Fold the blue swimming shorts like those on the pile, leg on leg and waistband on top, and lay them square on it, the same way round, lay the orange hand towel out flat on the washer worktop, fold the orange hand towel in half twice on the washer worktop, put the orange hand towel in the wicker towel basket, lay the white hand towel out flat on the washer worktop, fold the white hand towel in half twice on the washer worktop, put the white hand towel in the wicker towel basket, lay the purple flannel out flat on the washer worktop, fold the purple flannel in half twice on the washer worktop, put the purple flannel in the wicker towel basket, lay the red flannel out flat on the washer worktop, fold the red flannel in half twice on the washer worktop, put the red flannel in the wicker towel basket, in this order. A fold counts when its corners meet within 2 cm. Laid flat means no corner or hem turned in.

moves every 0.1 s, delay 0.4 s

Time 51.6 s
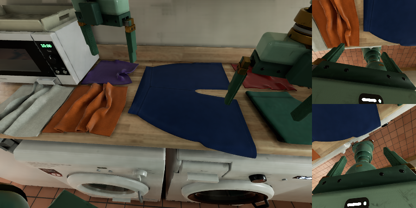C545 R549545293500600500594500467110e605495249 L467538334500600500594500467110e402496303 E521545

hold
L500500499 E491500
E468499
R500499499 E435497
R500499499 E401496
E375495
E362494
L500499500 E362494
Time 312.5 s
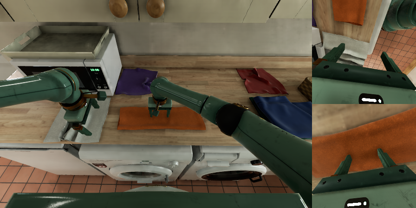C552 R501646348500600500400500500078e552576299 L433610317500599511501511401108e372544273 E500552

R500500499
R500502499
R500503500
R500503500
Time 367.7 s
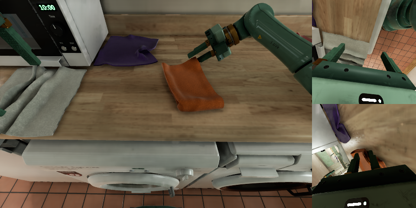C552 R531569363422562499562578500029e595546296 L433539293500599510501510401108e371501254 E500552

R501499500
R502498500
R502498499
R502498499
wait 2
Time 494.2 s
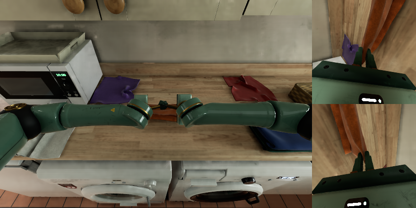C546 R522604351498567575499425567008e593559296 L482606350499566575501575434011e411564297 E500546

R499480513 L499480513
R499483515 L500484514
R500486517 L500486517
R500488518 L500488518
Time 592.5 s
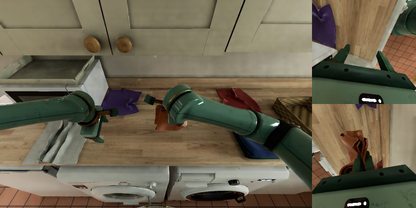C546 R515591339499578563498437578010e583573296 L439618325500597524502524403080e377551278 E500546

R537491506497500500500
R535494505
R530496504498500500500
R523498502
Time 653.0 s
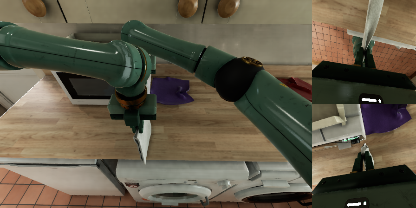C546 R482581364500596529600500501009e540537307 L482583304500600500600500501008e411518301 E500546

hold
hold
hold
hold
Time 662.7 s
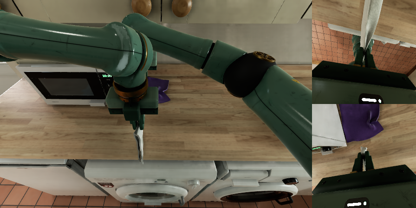C546 R482574363499593537600500501009e544535308 L483576303500600500600500501008e411514299 E500546

hold
hold
hold
hold
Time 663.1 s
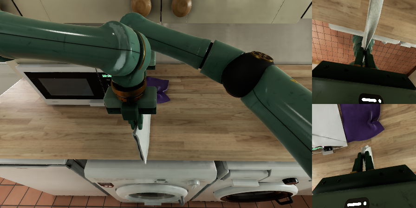C546 R482574363499593537600500501009e544535307 L483576302500600500600500501008e411514299 E500546

hold
hold
hold
hold
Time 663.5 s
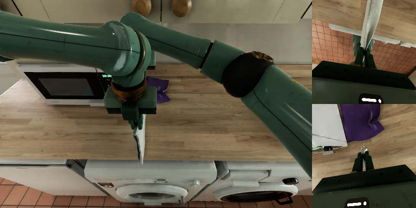C546 R482574363499593537600500501009e544535307 L483576302500600500600500501008e411514299 E500546

hold
hold
hold
hold
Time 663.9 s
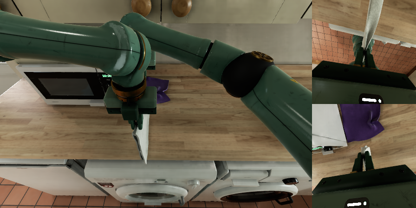C546 R482574363499593537600500501009e544535307 L483576302500600500600500501008e411514299 E500546

hold
hold
hold
hold
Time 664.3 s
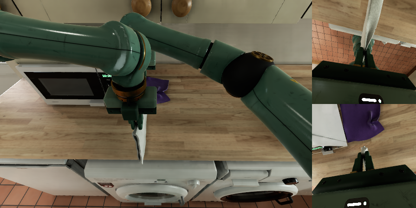C546 R482574363499593537600500501009e544535307 L483576302500600500600500501008e411514299 E500546

hold
hold
hold
hold
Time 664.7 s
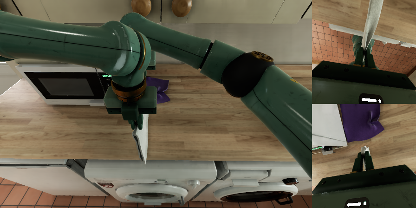C546 R482574363499593537600500501009e544535307 L483576302500600500600500501008e411514299 E500546

hold
hold
hold
hold
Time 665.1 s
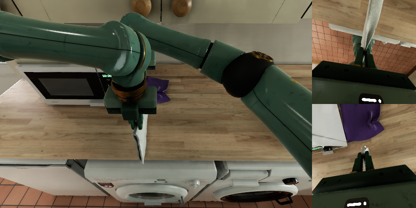C546 R482574363499593537600500501009e544535307 L483576302500600500600500501008e411514299 E500546

hold
hold
hold
hold
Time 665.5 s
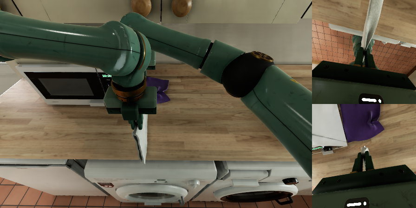C546 R482574363499593537600500501009e544535307 L483576302500600500600500501008e411514299 E500546

hold
hold
hold
hold
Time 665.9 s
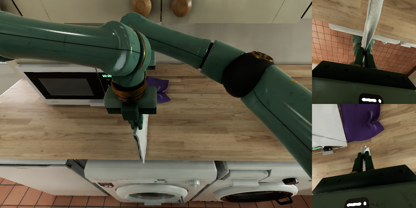C546 R482574363499593537600500501009e544535307 L483576302500600500600500501008e411514299 E500546

R501500499 L501500500
R504504499 L504504500
R509509500 L509509499
R515512500499500500500 L515512499
R519512500498500500500 L519512499
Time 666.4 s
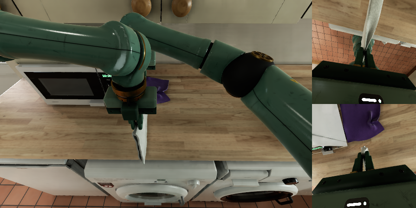C546 R482574363499593537600500501009e544535308 L483576303500600500600500501008e411514299 E500546

R522511500498500500500 L522511499
R523509500 L524509499
R524509500498500500500 L524509499e524510507
R524510500 L524509499
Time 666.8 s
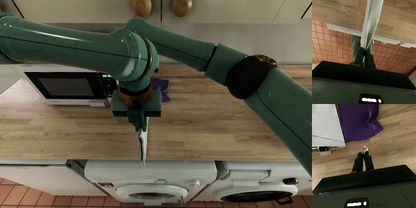C546 R487578363499593536600500501009e550538308 L487580303500600500600500501008e417517302 E500546

R523509500498500500500 L523510499
R522511499 L522511498
R522511500498500500500 L522511499
R521512500 L521512499
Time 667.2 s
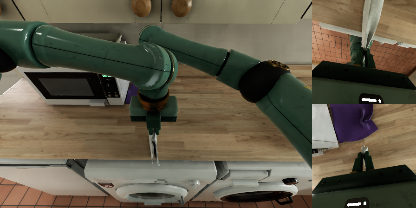C546 R497583364499594534600500501009e559541309 L497585303500600500600500501008e427521305 E500546

R519514500498500500500 L520514499
R518515499498500500500 L519515499
R518516500 L518516499
R518517500499500500500 L517517498
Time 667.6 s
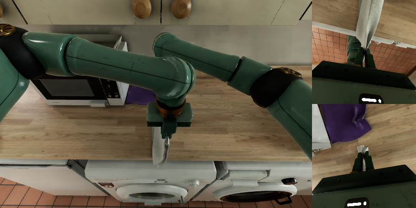C546 R506589364499595531600500501009e567545308 L507590303500600500600500501008e437525306 E500546

R517518499498500500500 L517518499
R517519499498500500500 L517519499
R517519500498500500500 L517519499
R517519500 L517519499e516519498
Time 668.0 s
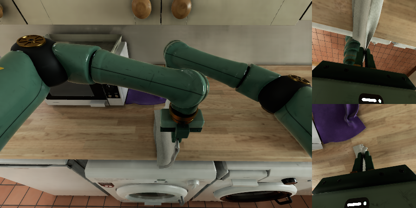C546 R514595364499596529600500501009e573549306 L515597303500600500600500501008e445530307 E500546

R516518500499500500500 L517519499
R516518500498500500500 L516518499
R516517500498500500500 L516518499
R516519499 L516519498
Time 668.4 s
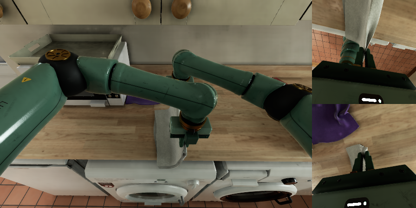C546 R521604364499597526600500501009e578554304 L522605303500600500600500501008e452537306 E500546

R515519499499500500500 L515519499
R515519500498500500500 L515519499
R515519500 L515519499
R515520499499500500500 L516520499
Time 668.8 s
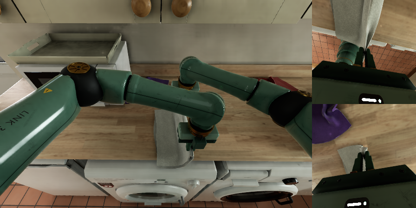C546 R528611364499597524600500501009e582557302 L529613303500600500600500501008e460542304 E500546

R515519499499500500500 L516520499
R516518500 L515518499
R514516500 L514516499
R512513499500500500500 L512514499e512515490
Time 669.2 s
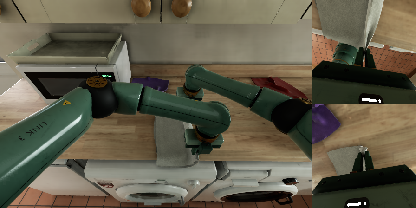C546 R535620364499598521600500501009e585561300 L536621303500600500600500501008e467549300 E500546

R509509499 L510510498e507523489
R506507500 L506507499e502528489
R503504500 L502504500500499500500e500520493
hold
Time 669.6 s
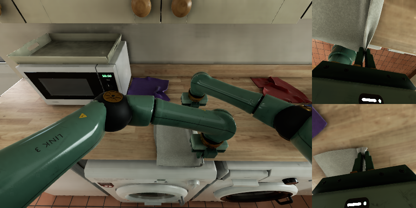C546 R541627364499598520600500501009e587565297 L542629303500600500600500501008e473555296 E500546

hold
hold
hold
hold
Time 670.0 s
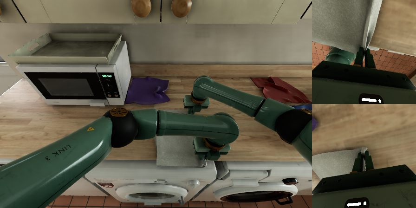C546 R543630364499598520600500501009e587565297 L544631303500600500600500501008e474562293 E500546

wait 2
R504499500500500500517 L504500499500500496518
R509498500500500500537 L508498499500500493536
R511495500 L509494499500500492500
R510491499 L508490500500501493503
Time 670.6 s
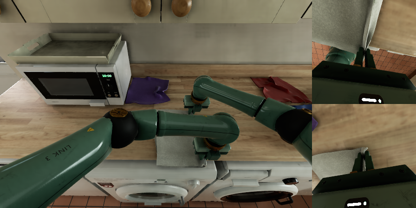C546 R543629364499598520600500501009e587565297 L544631303500600500600500501008e474562293 E500546

R507487499500499499500 L504487500500502496500
R502486499501497499505 L501485499500503499503
R499485499502497499500 L498485498500503501500
R498485498502497499500 L496485497500503501503
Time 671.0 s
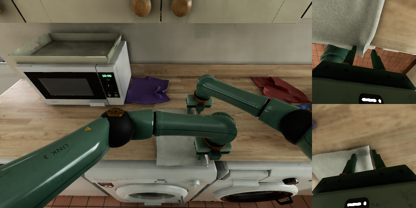C546 R548627364499598520600500501046e590564296 L548629303510599500599490501047e471563294 E500546

R497484496501497499500 L493485498500503501500
R496484495501497500504 L491485497500503501500
R496485494501497500500 L490485497501503501500
R497487494501498499500 L490487496500502502503
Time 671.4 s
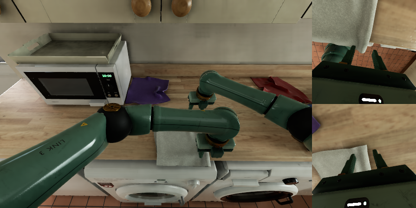C546 R548621363500597522600499506051e593562296 L547623303510599500599490496053e470560296 E500546

R497490494501498499500 L491491497500502501500
R497493496 L493494498
R498496498 L496496499
L499498499500500501500
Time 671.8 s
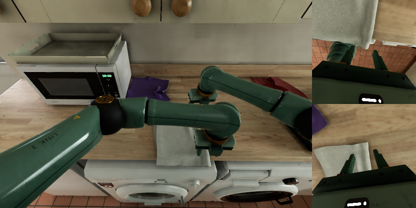C546 R546615361500597524599498510055e595559295 L543617301509600500599491493056e466556299 E500546

R500499499
hold
hold
hold
